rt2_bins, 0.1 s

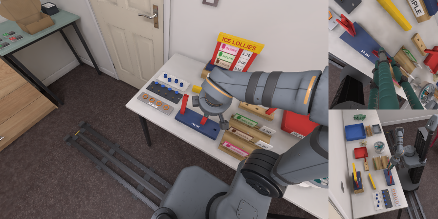R 387 214 154, 41 0 -91, 91 0 41, 36. Base. Camera -1 207 670, 46 29 -84, 54 -84 0

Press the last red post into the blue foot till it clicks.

0 128 128 142 128 128 128 183 128 128 128
